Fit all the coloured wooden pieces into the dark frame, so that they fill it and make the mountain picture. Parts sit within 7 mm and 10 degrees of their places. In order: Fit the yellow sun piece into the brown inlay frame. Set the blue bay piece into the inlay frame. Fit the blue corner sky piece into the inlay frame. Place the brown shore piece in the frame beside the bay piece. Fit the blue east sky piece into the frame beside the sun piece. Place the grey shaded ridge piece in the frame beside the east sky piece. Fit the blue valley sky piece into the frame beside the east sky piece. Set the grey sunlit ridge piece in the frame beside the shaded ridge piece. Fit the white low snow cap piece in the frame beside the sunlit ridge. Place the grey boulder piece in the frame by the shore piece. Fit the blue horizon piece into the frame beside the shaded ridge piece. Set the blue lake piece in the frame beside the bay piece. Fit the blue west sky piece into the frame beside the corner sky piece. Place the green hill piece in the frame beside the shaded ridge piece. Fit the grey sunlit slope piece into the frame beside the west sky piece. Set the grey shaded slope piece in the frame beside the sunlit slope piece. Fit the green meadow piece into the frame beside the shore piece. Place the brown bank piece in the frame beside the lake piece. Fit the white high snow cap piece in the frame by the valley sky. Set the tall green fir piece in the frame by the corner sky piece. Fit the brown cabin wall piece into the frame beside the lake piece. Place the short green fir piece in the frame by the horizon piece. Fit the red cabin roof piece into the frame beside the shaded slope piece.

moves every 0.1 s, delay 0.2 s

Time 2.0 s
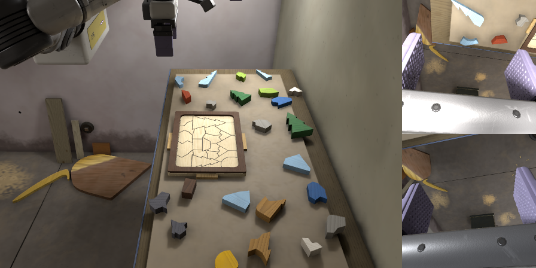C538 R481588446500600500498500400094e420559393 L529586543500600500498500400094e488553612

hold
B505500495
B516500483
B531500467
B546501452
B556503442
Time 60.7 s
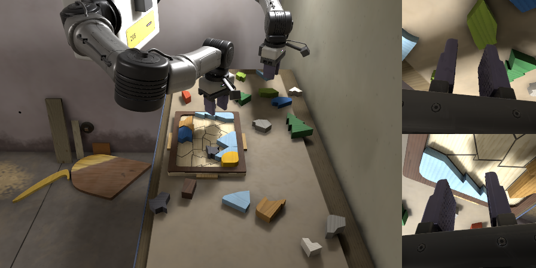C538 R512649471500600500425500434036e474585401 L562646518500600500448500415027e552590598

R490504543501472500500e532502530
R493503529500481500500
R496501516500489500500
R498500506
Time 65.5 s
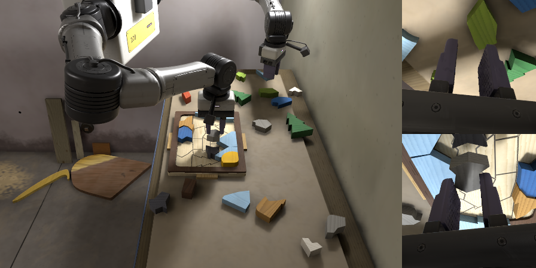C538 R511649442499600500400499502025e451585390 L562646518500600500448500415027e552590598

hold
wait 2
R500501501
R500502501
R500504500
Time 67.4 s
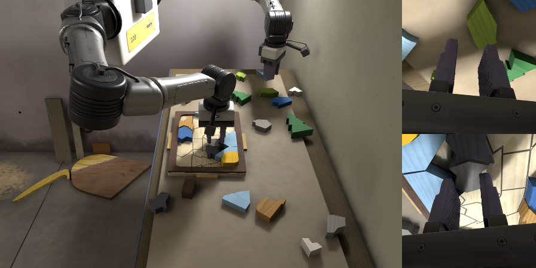C538 R511656442500600500400500501025e452589390 L562646518500600500448500415027e552590598

hold
hold
hold
hold
hold
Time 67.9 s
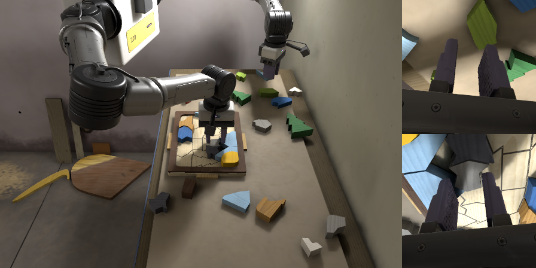C538 R511656442500600500400500501030e452589390 L562646518500600500448500415027e552590598

hold
R500497500
R500492500
R500486500
R500481500
R500482500
R500488500
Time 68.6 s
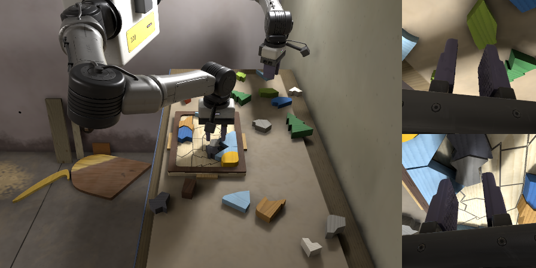C538 R511653442500600500400500501030e451588390 L562646518500600500448500415027e552590598

R500494500
hold
hold
hold
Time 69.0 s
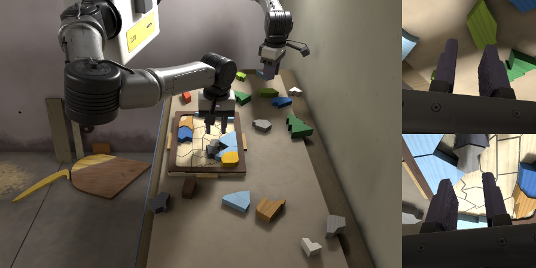C538 R511648442500600500400500501030e450586390 L562646518500600500448500415027e552590598

B500500504
B503501517
B507502535
B510503551
B512503562
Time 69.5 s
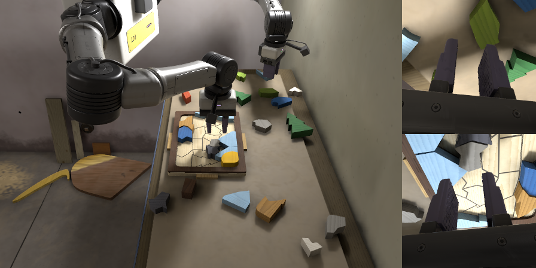C538 R513648443500600500400500499030e453586390 L562646520500600500450500414027e551590600

B514502568
B514502568
B513502561
B510501549
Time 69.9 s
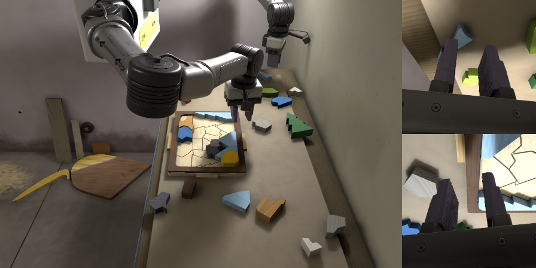C538 R533648458500600500402500482030e483586395 L569646542500600500465500406027e544590619

B506500533
B503500516
hold
hold
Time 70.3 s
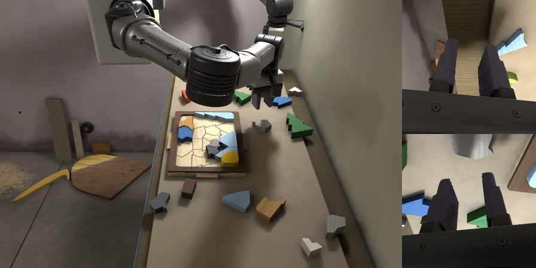C538 R549648474500600500405500468030e508586404 L571646562500600500479500402027e535590635

hold
hold
hold
R501500495500502500513
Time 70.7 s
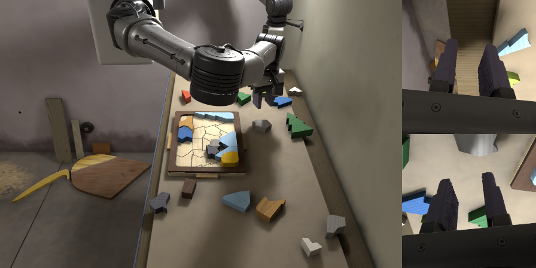C538 R549648474500600500405500468030e509586404 L571646562500600500480500402027e535590635

R501500488500505500500
R502500473500510500500
R504499460500515500500
R505499447500520500500
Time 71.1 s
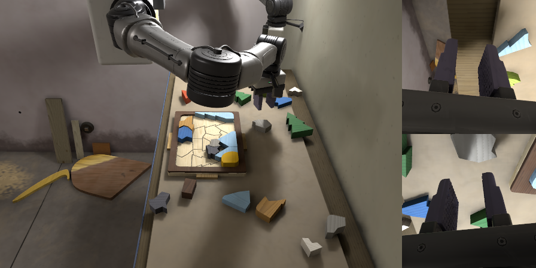C538 R549648471500600500404500472030e507586403 L571646562500600500480500402027e535590635

R506500441500522500500
R506500438500523500500
R507500438499524500500
R507500438499524500500
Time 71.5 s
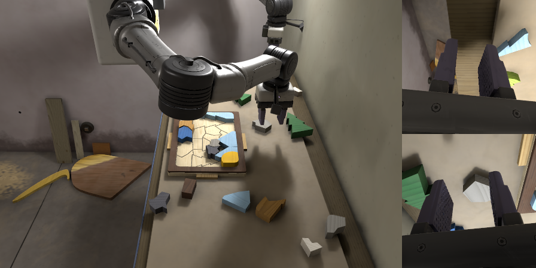C538 R551647448500600501400500501043e493587395 L571646562500600500480500402027e535590635

R507500438500524500500e476499492
R506500437500524500500
R506500437499523500500
R506502438499523500500
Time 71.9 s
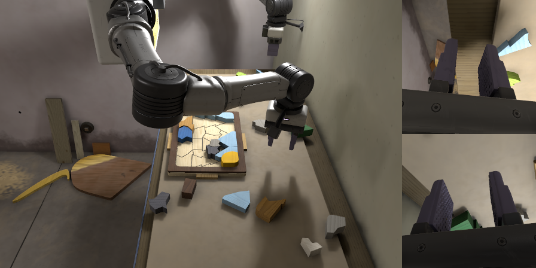C538 R554647419500600501408500539043e479588389 L571646562500600500480500402027e535590635

R507502439499524500500
R507503439499524500500
R507504438500523500500
R508505438500524500500
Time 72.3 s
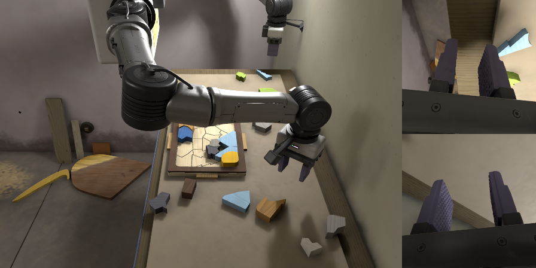C538 R557648393500600500427500568043e477589389 L571646562500600500480500402027e535590635

R508506440499523500500e517500505 Le501500500
R507505445499521500500e521500506
R506503453499518499500e522502507
R505502468499512499500e518503506
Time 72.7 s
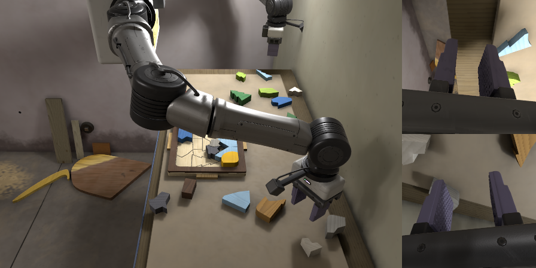C538 R559650367499600501453499588043e483589391 L571646562500600500480500402027e535590635

R504502482499507500500e513500505
R503501493
hold
hold
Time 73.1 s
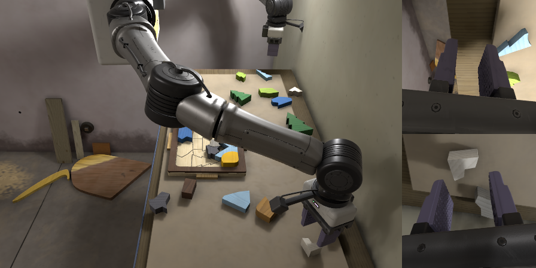C538 R560651358500600500465500594043e488590392 L571646562500600500480500402027e535590635

R500500501
hold
hold
R497504499
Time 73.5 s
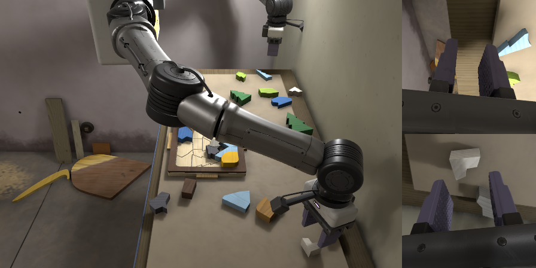C538 R560651358500600500464500593043e488590393 L571646562500600500480500402027e535590635

R494508498
R491510497
R491510497
R495510498
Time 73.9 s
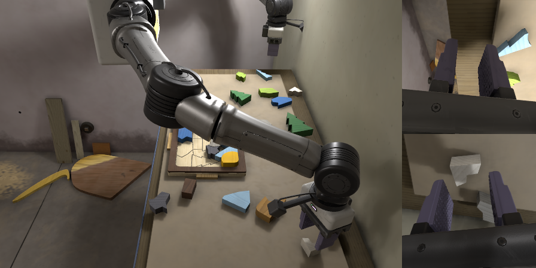C538 R558654357500600500464500593043e487590392 L571646562500600500480500402027e535590635

R499511499
R500509500
R500506500
hold
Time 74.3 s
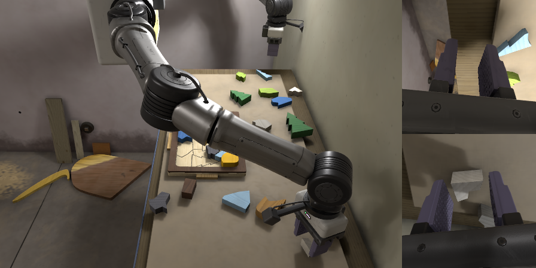C538 R557658356500600500464500593043e486591392 L571646562500600500480500402027e535590635

hold
hold
R500500500500500500484
hold
hold
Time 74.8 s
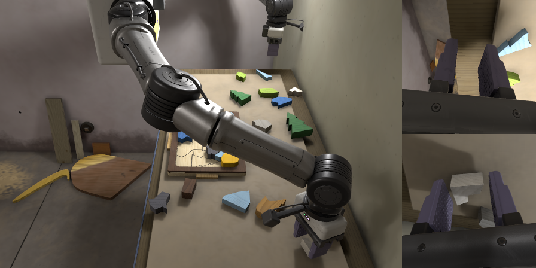C538 R557658356500600500464500593043e486592392 L571646562500600500480500402027e535590635

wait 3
R500500500500500500494
hold
hold
R500496500
R500491500
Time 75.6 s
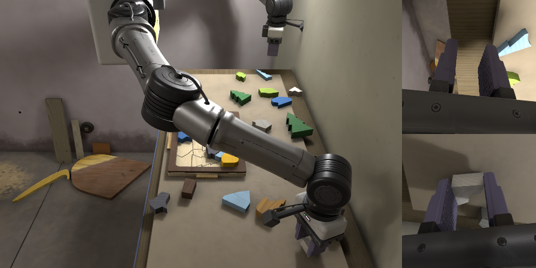C538 R557658356500600500464500593033e486592392 L571646562500600500480500402027e535590635

R500483500
R500478501
R498476504500497500500
R494477510500492500500
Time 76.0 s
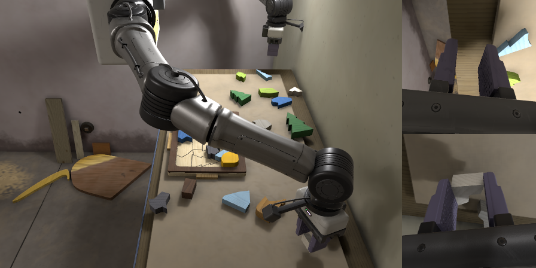C538 R557654357500600500464500593033e485591392 L571646562500600500480500402027e535590635

R487481521500483500500
R481486534501475500500
R476492544501467500500
R472496550501462501500
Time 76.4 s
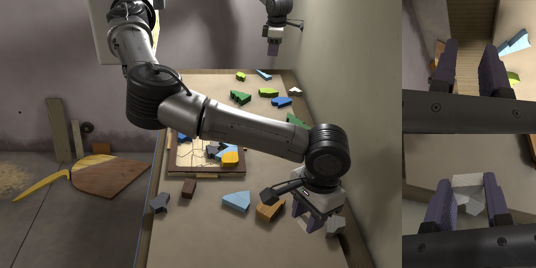C538 R553645363500600499449501586033e478588389 L571646562500600500480500402027e535590635

R471499553501460501500
R470500554501460500500
R470501554501460500500
R470501554500460501500
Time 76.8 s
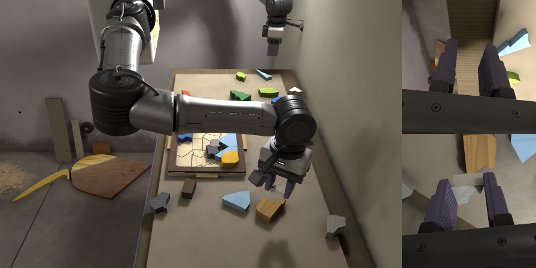C538 R542643384500600499412500547033e463589386 L571646562500600500480500402027e535590635

R471501554500459501500
R471501553501459501500e483504501
R470501553501459501500e487505501
R471502553501460501500
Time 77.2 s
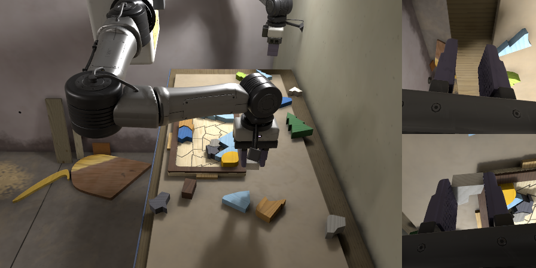C538 R530643406500600499400500491033e452590386 L571646562500600500480500402027e535590635

R474504549501464501500
R478506541501469501500
R484507529501478500500
R491509517501487500500
